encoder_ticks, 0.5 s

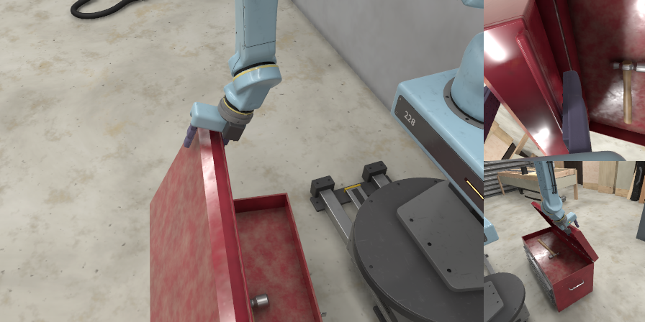R joints 21 60 -9 119 -24 -30 -64, 502 -210 562, 40 -7 -91, -90 17 -40, 58. Torso joints 375. Camera 657 439 1216, -21 -66 -72, -95 33 -2
2287,2730,1947,3405,1775,1707,1324,58,375

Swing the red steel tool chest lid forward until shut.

2316,2888,1929,3526,2018,1300,1272,72,375
